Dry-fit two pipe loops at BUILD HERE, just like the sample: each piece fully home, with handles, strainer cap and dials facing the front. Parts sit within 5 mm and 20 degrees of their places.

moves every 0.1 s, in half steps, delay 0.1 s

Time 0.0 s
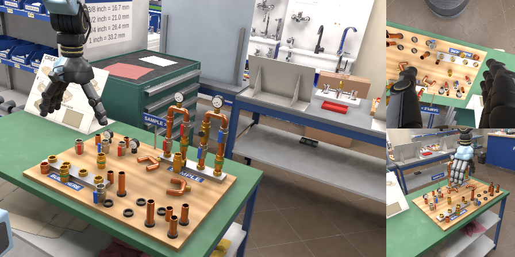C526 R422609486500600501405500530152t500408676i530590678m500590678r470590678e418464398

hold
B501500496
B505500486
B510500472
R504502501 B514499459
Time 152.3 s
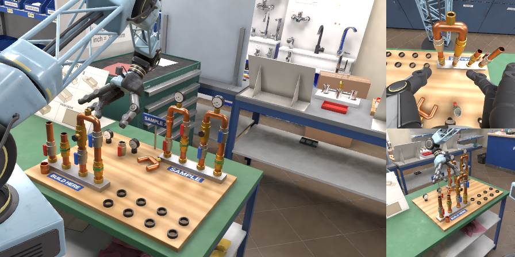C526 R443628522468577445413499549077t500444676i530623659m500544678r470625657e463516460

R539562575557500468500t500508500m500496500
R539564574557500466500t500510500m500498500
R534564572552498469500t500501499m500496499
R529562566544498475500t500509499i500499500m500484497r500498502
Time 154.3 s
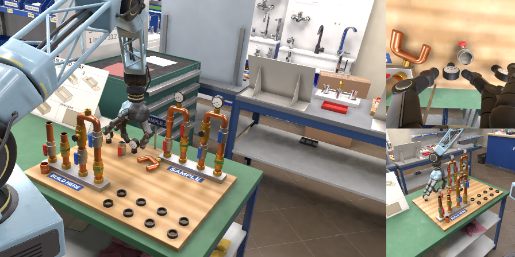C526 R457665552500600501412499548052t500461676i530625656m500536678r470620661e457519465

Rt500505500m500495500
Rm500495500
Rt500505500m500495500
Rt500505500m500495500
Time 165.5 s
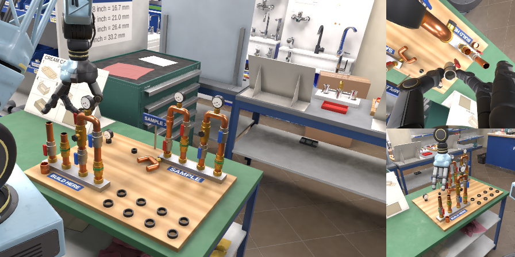C526 R411618514499600501400499495022t500475675i530611668m500520677r470602673e440473430

R458510463498502501500t500521491m500467484r500499501
R480522482
R493518494t500523491i500499500m500466483r500498501
Rt500523490m500464482r500497501
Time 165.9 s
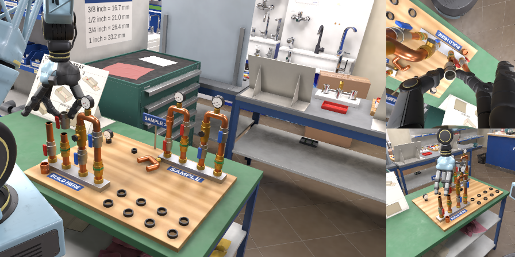C526 R404621507499600500400499497021t500475675i530611668m500520677r470601673e437472430

R499500498500500500500
Rt500525490i500502498m500463481r500498501
Rt500525489m500462480r500498501
R500502500498500501500t500526489i500504497m500461479
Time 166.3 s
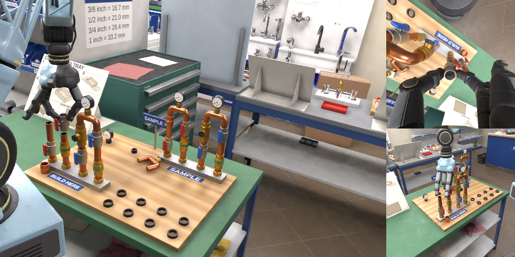C526 R403621507499600500400499497021t500475675i530604673m500520677r470598674e437472430

R500506500497498503500m500460478r500498501
R498510501497496503500
R498510501497496503500e503508511
R498510499497498503500i500505497r500498501
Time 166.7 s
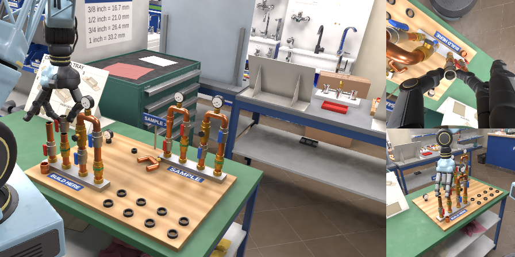C526 R403623507497600498400497496021t500475675i530603674m500520677r470597675e438474432

R500510500
R502510501
R500508500
R499506498
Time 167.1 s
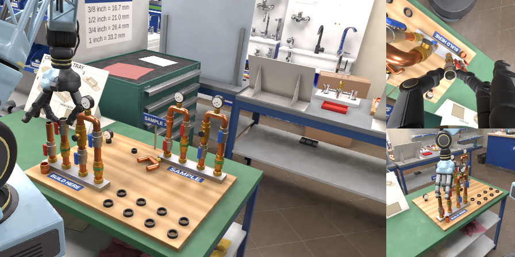C526 R403625507496600496400496495021t500475675i530607671m500520677r470595676e439475434

R501508498
R501510498
R500510500
R500508500
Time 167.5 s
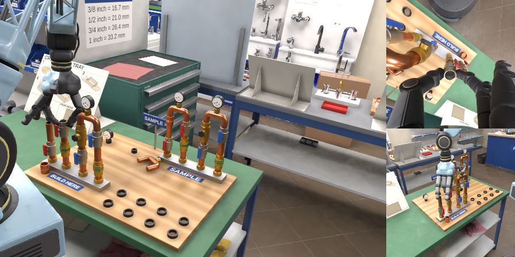C526 R403628507496600497400496495021t500475675i530607671m500520677r470595676e439476435

R500508500
R501506498
R501504498
R500500500
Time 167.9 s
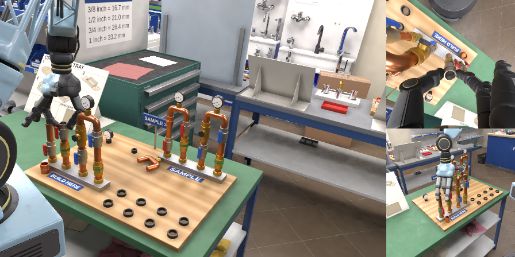C526 R403629507496600497400496495021t500475675i530607671m500520677r470595676e439477436

hold
R500500500
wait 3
Rt500518493m500472487
Rt500504499m500493498
Rt500499500m500500501
Rm500501500
Rt500499500
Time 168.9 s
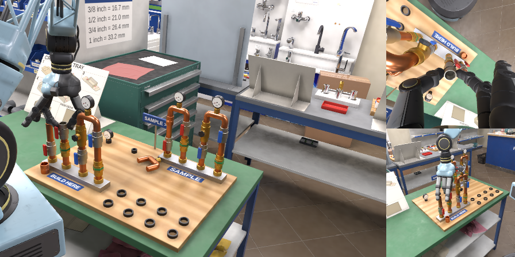C526 R403629507496600497400496495026t500473675i530607671m500523678r470595676e439477436

Rm500500499
Rt500497500m500502500
Rt500493500i500507495m500507500r500512494
Rt500492500m500509500r500519489
Rt500496500i500513490m500506500r500523486
R502494501i500510492r500516489
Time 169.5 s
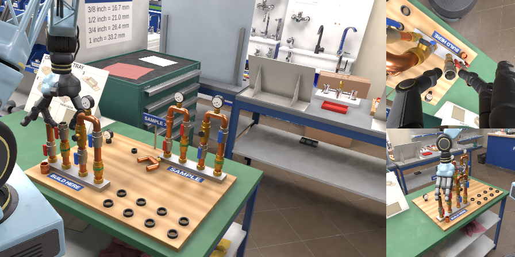C526 R403629507496600497400496495040t500467675i530614666m500530678r470612667e439477436

R502480501t500498500i500509493m500503500r500511491
R495464496502502499500r500505495
R476454483505508497500i500505496r500503497
R457460469508514494500r500506495
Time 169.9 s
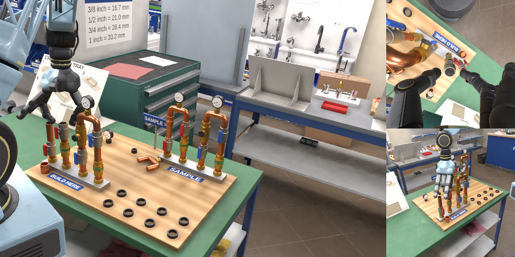C526 R401622506497600499400497498044t500465675i530622659m500533678r470618663e436472431

R451486467513522491500i500502498
R452510470517526490500i500502498e440478477
R452520472517528490500r500503497e446484485
R458522473517526492500e446490493
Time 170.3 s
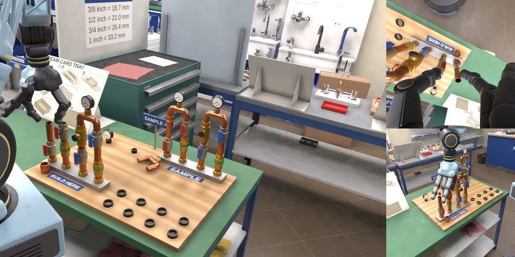C526 R391623499504599510401502516045t500465675i530622659m500533678r470624658e424467425

R469530483516524494500r500501499e451498503
R481538493516522496500r500504497e456506510
R487542496516520496500e452510515
R485540494516518496500i500503497r500502498e448510516
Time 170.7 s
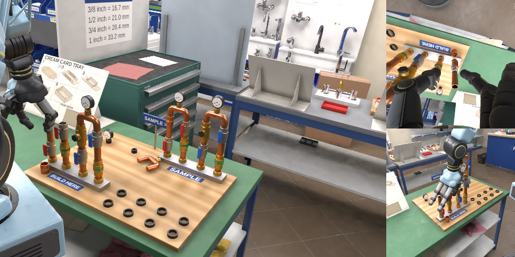C526 R386630497510598520406503533045t500465675i530622659m500533678r470624657e414468427

R485540496516518496500e441514517
R491554502513516497500e438524528
R496568507513514497500e442536544
R497576510511512499500e436544548
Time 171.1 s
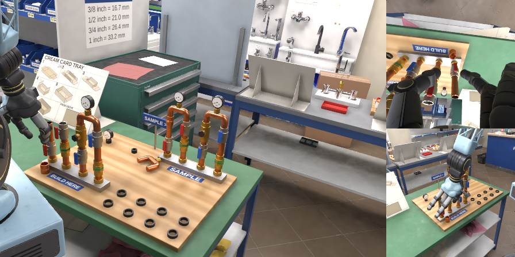C526 R383642498514595528411500545045t500465675i530622659m500533678r470625657e402473433

R501576511507506498500i500504496e437548547
R504574514504502499500
R506562514
R507546512
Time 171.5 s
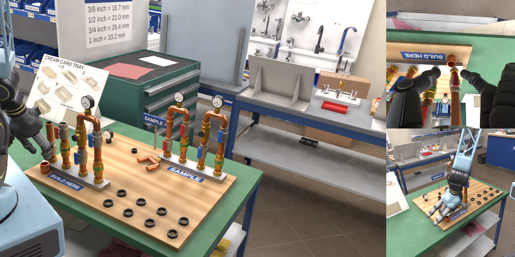C526 R384658500515594530412499548045t500465675i530622659m500533678r470625657e391484443

R505524505
R503508503
hold
hold
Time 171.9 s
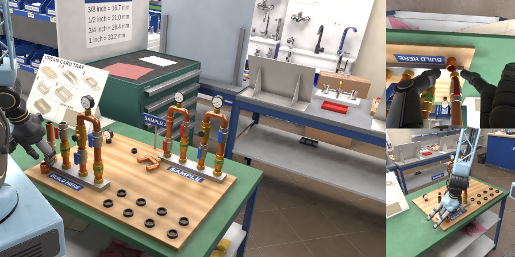C526 R385661501515594530412499548045t500465675i530622659m500533678r470625657e389486445

hold
hold
R501512502t500502500i500503498m500498500
R500526506m500497500
R502532509t500511498i500499500m500483496r500495504
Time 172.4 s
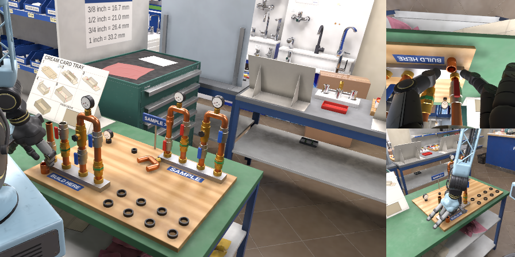C526 R385664502515594530412499548043t500466675i530623658m500532678r470625657e389489447

R502528507t500501500i500501499m500499500r500500499
R503520503500498500500t500505499i500500501m500494499r500499500
R501512502t500511497i500495504m500485496r500495504
R501506502500500500500t500520494i500493506m500471489r500495504
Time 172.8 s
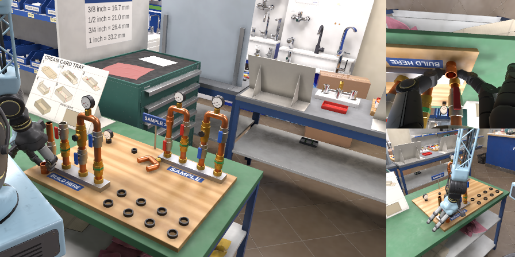C526 R385669503515594530412499547027t500472674i530623658m500522676r470622658e389493451

Rt500525491i500490508m500464483r500493505
Rt500524491i500494504m500466483r500492506
R498496499t500526490i500496503m500464482r500492505
R491478495i500498501r500493505
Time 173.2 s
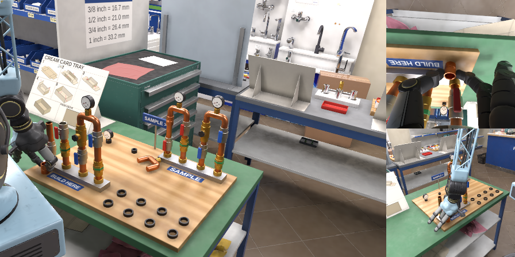C526 R385669503515594530412499547021t500475674i530608670m500520675r470613666e389493451

R483456495m500463482r500492505
R468426495m500462481r500494504e520450458
R459404499i500503498r500493504e543440450
R457388506r500493504
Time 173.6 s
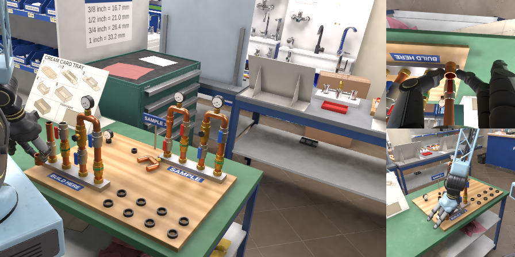C526 R379654503515594531412499547021t500476674i530604673m500521676r470605671e392482442

R460378516498502499500
R470374527498516499500r500494503
R487376538500530500500i500503498r500494503
R514390546500542500500
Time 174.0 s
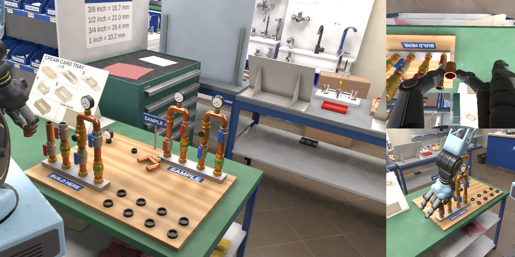C526 R373627508519594529418499557021t500476674i530605672m500520676r470598674e402471430

R541414547498546501500
R561462534498540501500
R567504519500528500500
R551524504501516498500
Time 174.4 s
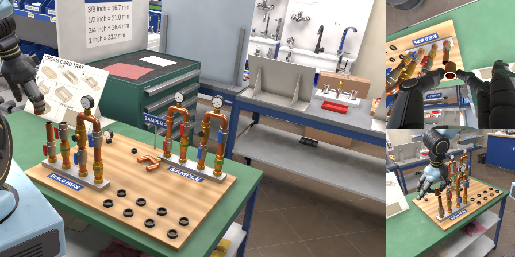C526 R384618515525594522437499577021t500476674i530605672m500520676r470595676e407470429

R530526498
R511516497
hold
hold
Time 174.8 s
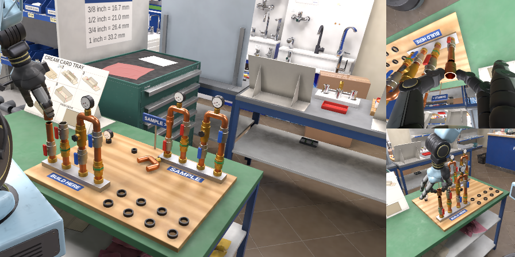C526 R387621515526594521439499579021t500476674i530605672m500520676r470595676e407471431

hold
hold
R500502500
R500506500
R499510502
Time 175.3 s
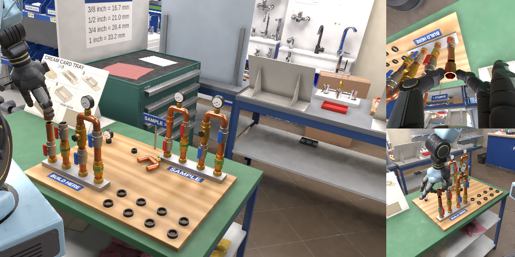C526 R387622515526594521439499579021t500476674i530605672m500520676r470595676e407471432

R499510502498500499500
R500510500
R500510500
R500510500
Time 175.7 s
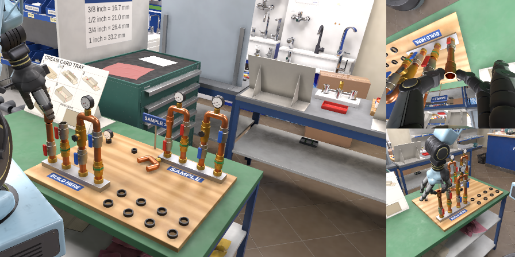C526 R387624515527594520439500579021t500476674i530605672m500520676r470595676e407473433

R500508500
R501508498
R501508498
R500510500
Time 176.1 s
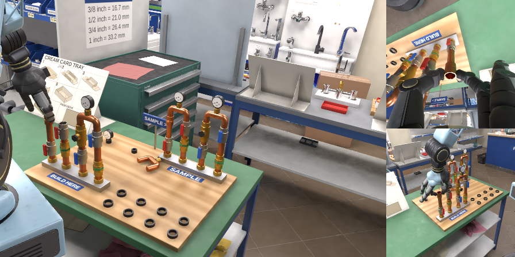C526 R387626515527594520439500579021t500476674i530605672m500520676r470595676e406474435

R500510500
R500510500
R500510500
R500508500
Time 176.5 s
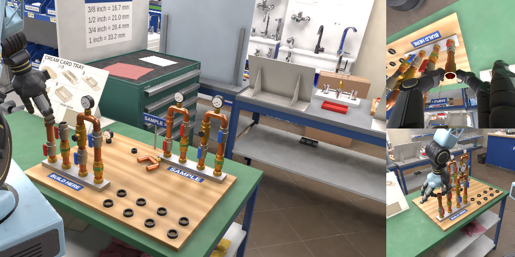C526 R387629515527594520439500579021t500476674i530605672m500520676r470595676e406475436

hold
R502502499
hold
hold
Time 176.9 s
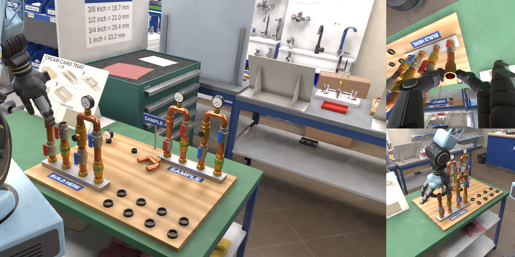C526 R387629515527594520439500579021t500476674i530605672m500520676r470595676e405475436

hold
Rt500513496i500501499m500479492
Rt500499500i500501500m500499500
Rm500501500
Ri500502499
Rt500500499
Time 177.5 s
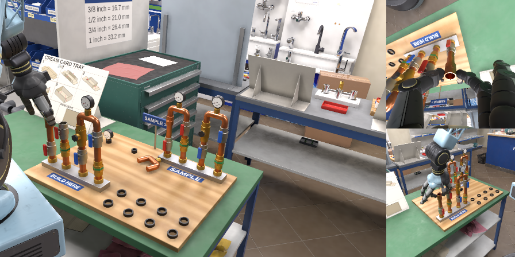C526 R387629515527594520439500579026t500474674i530605672m500523677r470595676e405475436

Rt500499500m500501500r500502499
Rt500496500i500501500m500503500
Rm500503500
hold
Rt500498501i500508494m500503501r500513493
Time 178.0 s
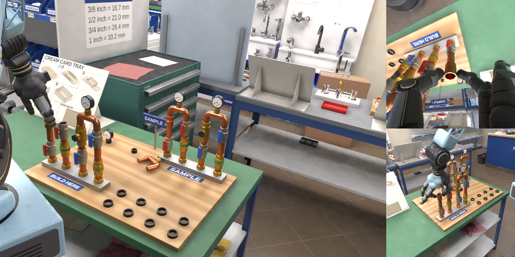C526 R387629515527594520439500579031t500471674i530606672m500525677r470597675e405475436

R497492497t500496501i500507495m500506501r500520489
R493478494t500492501i500514490m500509501r500517490
R493462502t500489501m500511501r500514490
R499450518t500487501i500509493m500512501r500510492
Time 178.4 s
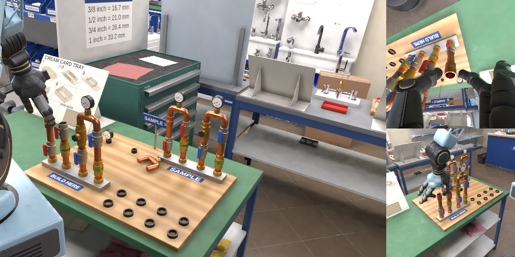C526 R387626515527594520439500579043t500466675i530612667m500532678r470615665e406473434

R528460533497500503500t500487500i500505496m500513500r500508493
R572484539496502505500t500487500i500505496m500513500r500505496
R606508536494502507500t500487500m500512500e572512518
R617528529493500510500t500487500i500505496m500512500
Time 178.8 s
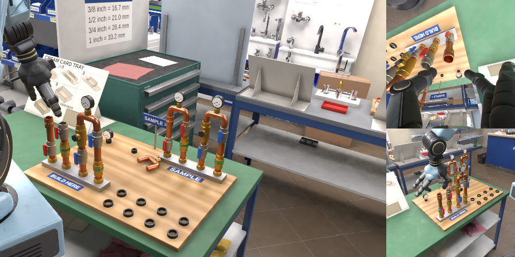C526 R396620522525595519439500579072t500452676i530619662m500547678r470624657e416473435

R617540521492500512500t500487500i500505496m500512500
R617548514492500512500t500487500m500512500
R613552511492500512500
R614554509492502512500
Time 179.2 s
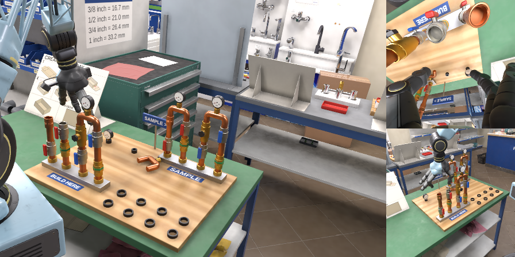C526 R421629526517598512439500579101t500437676i530624658m500561678r470625657e435480441

R612556507492502512500
R610558506492500512500
R610562506492500512500
R609564506492502512500
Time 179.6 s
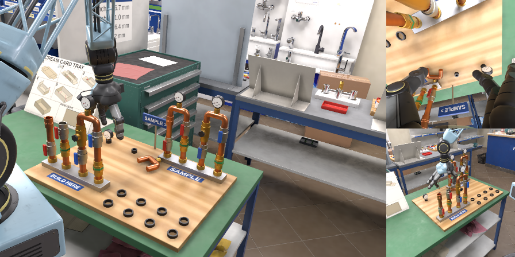C526 R445642528508600506439500579106t500434676i530625657m500564678r470625657e456491445

R603562504495502511500
R595560502495500509500
R581556500496500505500
R565550500499500504500
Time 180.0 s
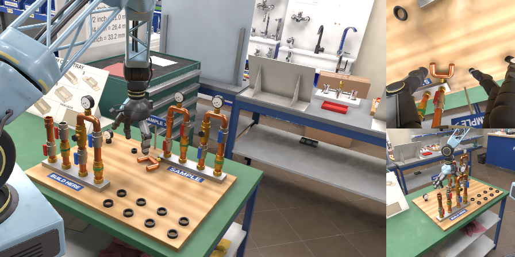C526 R467655529500600500440500580107t500434676i530625657m500564678r470625657e473505448

R544542500e536538504
R523534500e519528505
R508524500e506516508
R502510501e499504504
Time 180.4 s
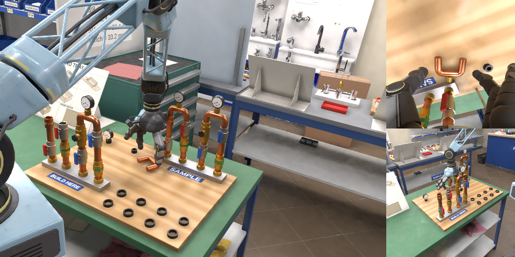C526 R475664529499600500440499580107t500434676i530625657m500564678r470625657e478512449

Re498500501
hold
hold
hold
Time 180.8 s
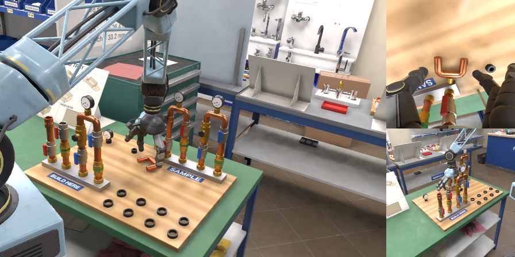C526 R475665530499600500440499580107t500434676i530625657m500564678r470625657e478512449

R501514498t500503500m500499500
R501526498m500498500
R502532499t500509500i500497503m500490500r500498502
R502528501t500501500i500500499m500498500r500500499
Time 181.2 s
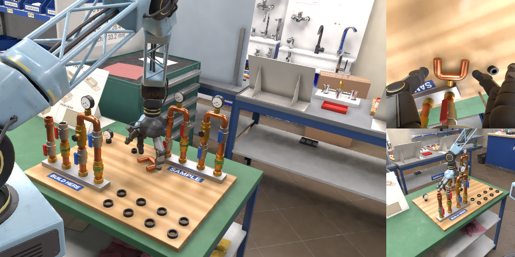C526 R475669529499600500440499580101t500437676i530624657m500561678r470624657e478515451

R500520500501502498500t500504500i500499501m500493500r500499500
R500512500t500510500i500497503m500485499r500497503
Rt500499500i500503497m500497500r500503497
Rt500501500i500503497m500496500r500505495
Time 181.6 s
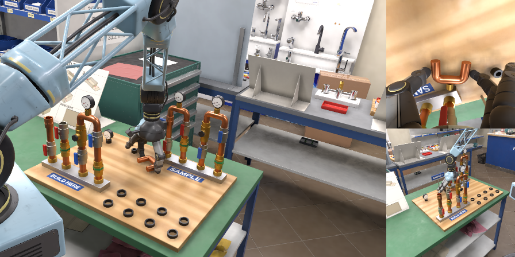C526 R475672530500600501441499580089t500442676i530621660m500555678r470620661e478516452

R501504496t500503500i500503498m500489500r500504496
R501504498t500517499i500495504m500470496r500496503
Rt500528497i500493506m500454490r500492506
R501500498t500530496i500490508m500452488
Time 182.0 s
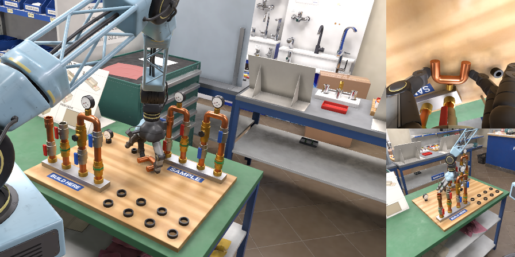C526 R475672530499600501440499580086t500443676i530618663m500552678r470620661e478516452

R496484505t500533495i500494505m500451487r500492506
R490460514499500498500i500495503r500492505
R472432525496500491500i500497502r500492505
R452414530494500484500r500492505e433452510
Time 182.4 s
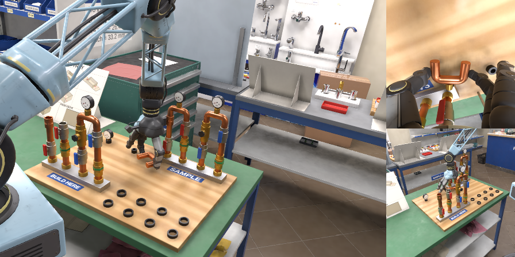C526 R473664532502600500441501580085t500443676i530609669m500551678r470610667e473511452

R433408525490498476500i500495503r500493504e426454510
R423410516488498468500i500496502r500493504e413456515
R423420507494498463500i500497502r500493504
R423430501502496463500i500496502
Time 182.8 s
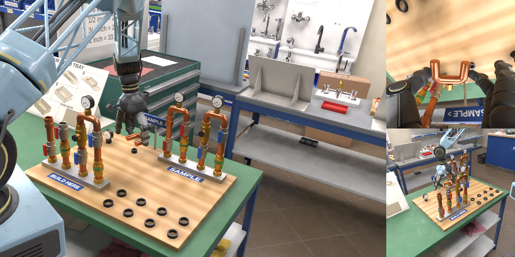C526 R458645536523597495442518579084t500443676i530605672m500551678r470602672e455501454

R429438494508492463500i500496502r500495503
R434446492515488463500i500497501r500495503
R439454489522484465500i500497501
R441458487526482466500i500496502
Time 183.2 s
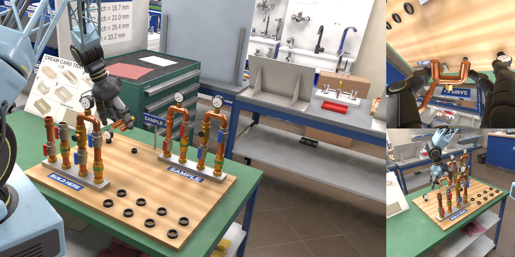C526 R444634535547588509441524577084t500443676i530601674m500551678r470596676e430489451

R442458484530482469500
R440458483533480472500i500495502r500499500e406462465
R439460481535478472500e416470466
R438462478536478475500
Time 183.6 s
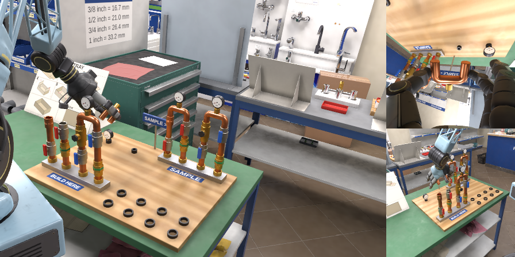C526 R431625532561571536435519574085t500444676i530595676m500551678r470594676e410481443

R434462477540476478500
R430464474541474478500
R428464469546472478500
R421466463551470475500
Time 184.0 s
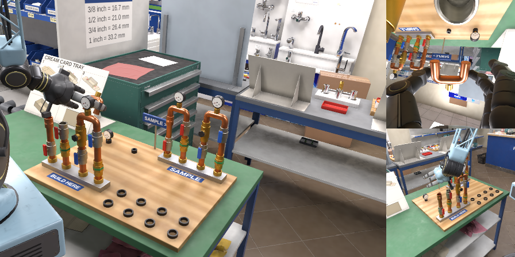C526 R417616527560546565424507565085t500443676i530595676m500551678r470594676e395478438

R413472457553470474500
R409482447553474475500
R419500442544480477500
R444522441530488483500
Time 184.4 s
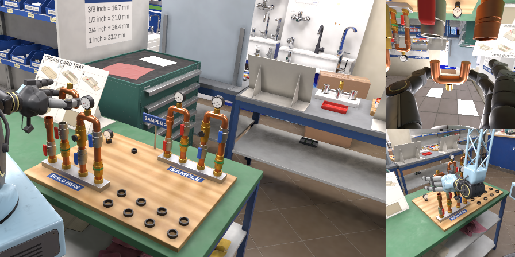C526 R398611516550510586414499550085t500443676i530595676m500551678r470594676e377490444

R470536450517494490500
R491536466510498494500
R501528484
R502514494501500498500
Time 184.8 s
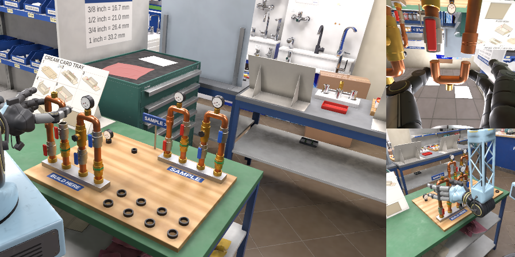C526 R394618509547500588412499547085t500443676i530595676m500551678r470594676e368502450

hold
R501500498
hold
R500502500
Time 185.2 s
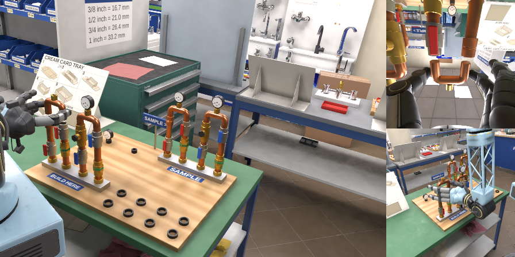C526 R394618509547500588412499547085t500443676i530595676m500551678r470594676e367503451

R500506500502500499500
R498510499
R498510499502502499500
R500510500502502499500
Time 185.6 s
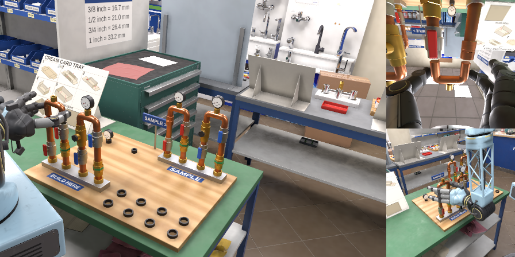C526 R394620509548499588412499548085t500443676i530595676m500551678r470594676e366505452

R500510500
R500510500
R501508498
R501508498
